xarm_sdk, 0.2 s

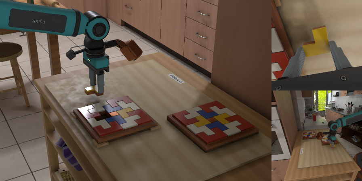R 688 229 59, 0 0 -100, -38 92 0, 50. Camera 639 -1027 704, 13 87 -47, 99 -15 0
arm.set_servo_cartesian([687.9, 228.8, 58.5, 179.9, -0.3, -157.5])
arm.set_gripper_position(388)

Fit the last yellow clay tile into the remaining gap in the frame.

arm.set_servo_cartesian([689.1, 211.4, 80.2, 180.0, -0.3, -167.0])
arm.set_gripper_position(342)
